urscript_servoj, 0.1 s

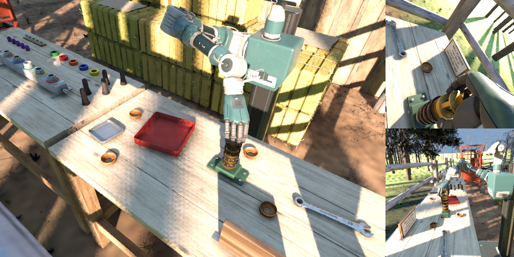R joints 117 24 -106 104 88 -51 43, 518 98 184, 0 0 -100, 74 68 0, 49, tips 15 15 124, 21 79 125, 4 79 126, -12 79 122, -28 81 109. Torso joints 584. Base. Camera 1125 300 731, -65 -40 -65, -56 83 5
servoj([2.0396, 0.4108, -1.8440, 1.8083, 1.5443, -0.8874, 0.7439])
rq_move(124)
set_thumb([0.015, 0.015, 0.124])
set_index([0.021, 0.079, 0.125])
set_middle([0.004, 0.079, 0.126])
set_ring([-0.012, 0.079, 0.122])
set_little([-0.028, 0.081, 0.109])
set_torso([0.584])
set_base([0.000, 0.000, 0.0000])

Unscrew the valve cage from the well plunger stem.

servoj([2.1253, 0.2968, -1.9026, 1.8355, 1.4035, -1.0788, 1.3420])
rq_move(123)
set_index([0.021, 0.078, 0.125])
set_middle([0.004, 0.078, 0.125])
set_little([-0.028, 0.082, 0.109])
set_base([0.000, 0.000, 0.0001])
